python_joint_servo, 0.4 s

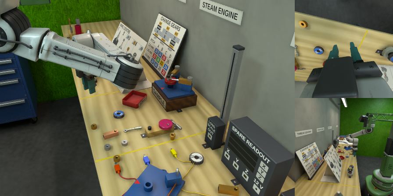R joints 20 66 -100 121 -116 94 80, 557 235 105, 0 0 -100, -39 92 0, 39. Torso joints 529. Base. Camera 477 -788 683, 29 79 -54, 94 -34 0
arm.servo_j([0.349, 1.145, -1.748, 2.119, -2.028, 1.648, 1.393])
arm.gripper.move(0.039)
torso.move(0.529)
base.move(0.000, 0.000, 0.000)

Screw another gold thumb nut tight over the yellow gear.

arm.servo_j([0.616, 1.262, -1.926, 2.303, -2.036, 1.530, 1.052])
